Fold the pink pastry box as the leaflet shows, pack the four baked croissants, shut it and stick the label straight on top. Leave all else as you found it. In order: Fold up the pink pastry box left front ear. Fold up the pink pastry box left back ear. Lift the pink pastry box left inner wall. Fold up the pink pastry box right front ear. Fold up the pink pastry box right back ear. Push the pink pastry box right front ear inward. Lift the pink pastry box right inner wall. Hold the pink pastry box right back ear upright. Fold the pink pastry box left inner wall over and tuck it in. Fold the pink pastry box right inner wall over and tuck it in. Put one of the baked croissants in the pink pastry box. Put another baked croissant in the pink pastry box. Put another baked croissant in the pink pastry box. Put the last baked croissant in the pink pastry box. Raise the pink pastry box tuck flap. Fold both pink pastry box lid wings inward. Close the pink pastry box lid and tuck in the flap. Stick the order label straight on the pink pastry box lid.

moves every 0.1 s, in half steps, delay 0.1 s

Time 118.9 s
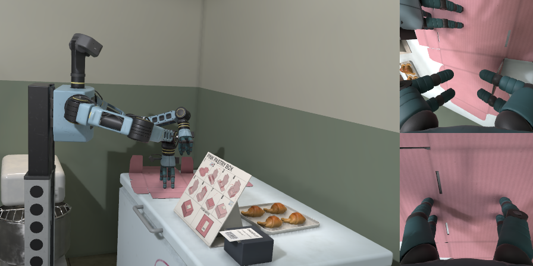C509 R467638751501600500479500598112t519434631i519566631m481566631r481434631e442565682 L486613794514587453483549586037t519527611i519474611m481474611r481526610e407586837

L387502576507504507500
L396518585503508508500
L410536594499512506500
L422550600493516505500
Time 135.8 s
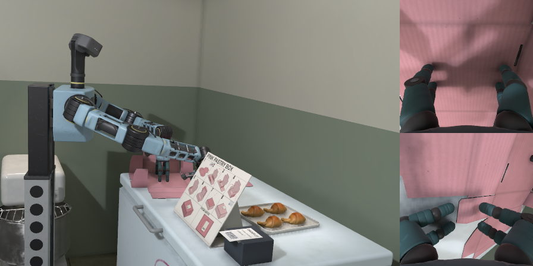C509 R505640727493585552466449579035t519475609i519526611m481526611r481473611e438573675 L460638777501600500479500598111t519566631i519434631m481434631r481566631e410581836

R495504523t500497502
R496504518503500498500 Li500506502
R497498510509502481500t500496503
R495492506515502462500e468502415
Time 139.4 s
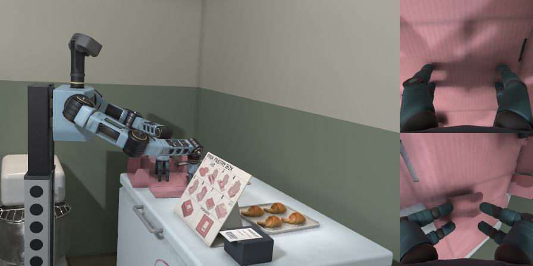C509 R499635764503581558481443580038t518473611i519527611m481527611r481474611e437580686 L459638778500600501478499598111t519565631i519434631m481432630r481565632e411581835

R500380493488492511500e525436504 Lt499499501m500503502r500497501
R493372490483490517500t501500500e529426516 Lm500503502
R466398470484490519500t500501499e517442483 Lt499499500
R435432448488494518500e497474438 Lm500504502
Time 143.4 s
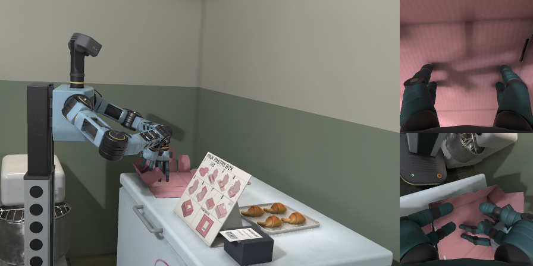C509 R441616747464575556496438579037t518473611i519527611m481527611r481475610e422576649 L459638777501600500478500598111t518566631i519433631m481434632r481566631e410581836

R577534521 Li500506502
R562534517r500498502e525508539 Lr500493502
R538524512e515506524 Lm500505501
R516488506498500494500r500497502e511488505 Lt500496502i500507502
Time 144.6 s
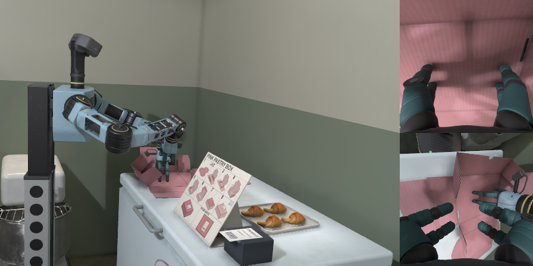C509 R466609731481586547481450585037t518473611i519527611m481527611r481473611e426569650 L459638777500600500478500598111t519567631i519434631m481434631r481566631e410581836

R571544393497488485500 Lm500504502
R554574404504480492500e489508491 Li500507503
R536606423510472497500e495522503
R518602446511472502500
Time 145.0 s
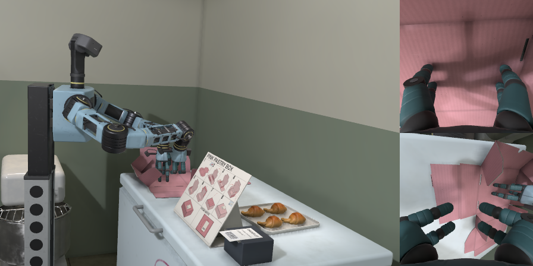C509 R477616713484588545471452583037t518473611i519527611m481527611r481473611e423568647 L459638777500600500478500598111t519566631i519434631m481434631r481566631e410581836

R506572471 Lr500492503
hold
hold
R500504500500500500500 Lt499495502
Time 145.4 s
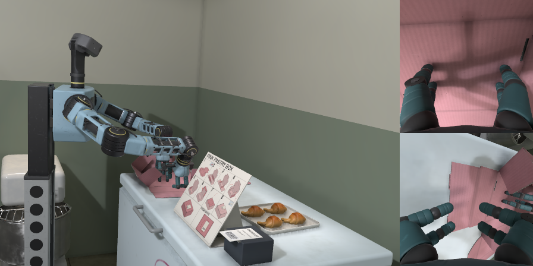C509 R479627708478586547463448577037t518473611i519527611m481527611r481473611e423572648 L459638777500600500479500598111t519566631i519434631m481434631r481566631e410581836

Lt499495501i500508502
R501502502
hold
R500500503 L500516503
R498500497 L500516497 B500500503
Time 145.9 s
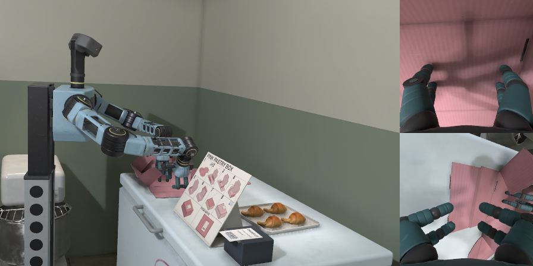C509 R479627708478585547463448577037t518473611i519527611m481527611r481473611e423572648 L459638777501600500478500598111t519566631i519434631m481434631r481566631e410581836

R495500486500502500500 L502516489501504502500i500508503 B501500507
R490500475500506500500 L503516480501508502500 B501500513
R487500468500508500500 L504516475498510501500 B501501517
R483500463500508500500 L503516470498510501500 B501501519
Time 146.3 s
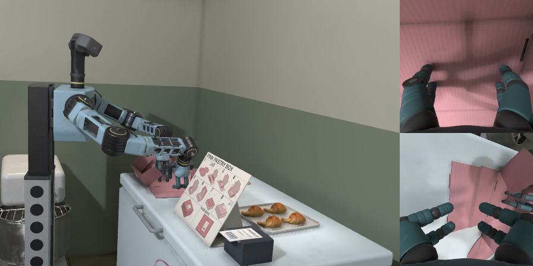C509 R479627708478585547463448577037t518473611i519527611m481527611r481473611e424571648 L459638777500600500478500598111t518566631i519433630m481433631r481566631e409581835

R484498460500508500500 L503516470500510500500t500496502 B502500519
R483500463500508500500 L503516473500508500500r500494502 B502500517
R487500468498508501500 L504516478498508501500t500498502m500506502 B501500514
R489500478 L502516486r500495502 B501500510
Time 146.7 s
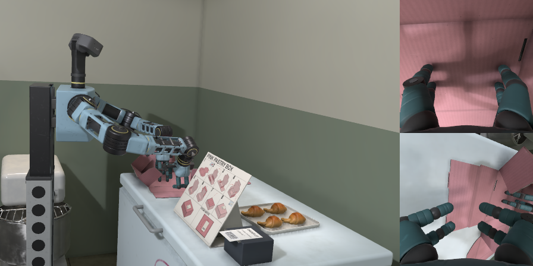C509 R479627709478585547462448577037t518473611i519527611m481527611r481473611e425570647 L459638778500600501478499598111t519564632i519434631m481432631r481564632e408581834

Lt499498501i500508504m500507502
L500518500
Li500508503r500495501
Lm500506502
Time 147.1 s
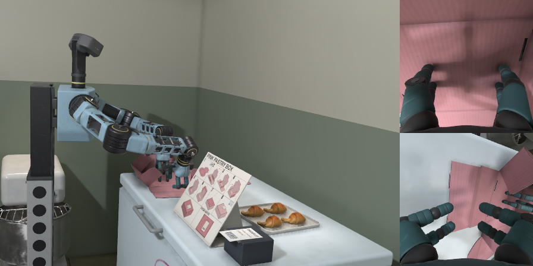C509 R479627708478586546463448577037t518473611i519527611m481527611r481473611e425569647 L459638777500600500478500598111t519565632i519434632m481434631r481565632e407581833

Lt499498501r500495502
Li500507502r500495502
R501500502 Lt499497501r500495502
Li500506502
Lt499497500
Li500505502m500504502
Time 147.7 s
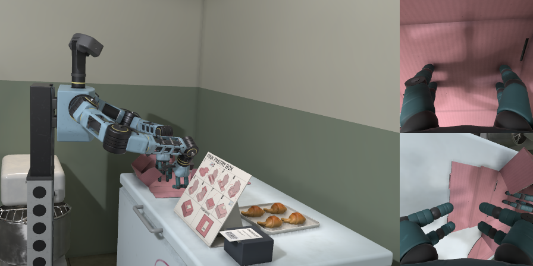C509 R479627708478586546463448577037t518473611i519527611m481527611r481473611e425569647 L459638777500600500478500598111t519566631i519435632m481435631r481566631e407581833

hold
hold
R501538502 L501502502500500500500
R503572500 L501506502
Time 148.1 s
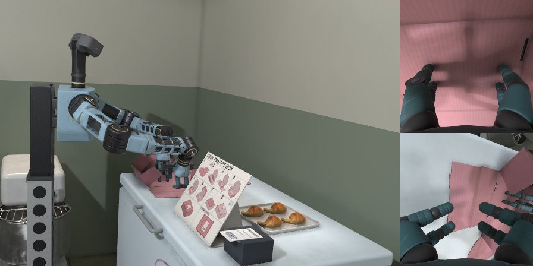C509 R479628708478586546463448577037t518473611i519527611m481527611r481473611e425569647 L459638777500600499478501598111t518566631i519435632m481434631r481566631e407581833

R501580502 L501508502t500497501i500505501
R498560501 L498512501t500498502i500504501m500503501
R497532500 L497514502i500503501
R497514502 L497516502
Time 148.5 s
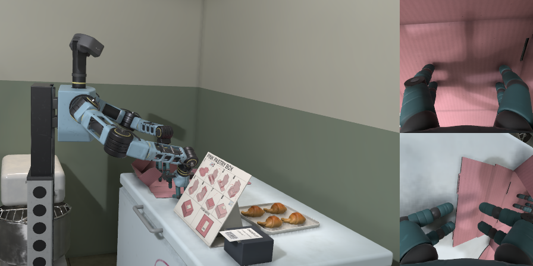C509 R479638708477585547463448577037t518473611i519527611m481527611r481473611e426573649 L460638777500600499478501598111t518566631i519436632m481435632r481566631e407581833

R497506512
R494502522 Li500502501m500502501
R494500522 Lt501498501
R496498515500500497500
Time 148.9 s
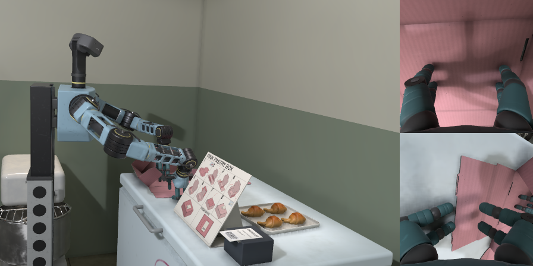C509 R479640710478586546463448577037t518474611i519527611m481527611r481474611e426573649 L460638777500600500478500598111t518566632i519435632m481435631r481566631e407581833

R496494508507500483500
R495490506516500467500 Lt501498500m500502500
R492488506523502454500 Li500501500
R492488506526502447500 Lt500497500m500501500
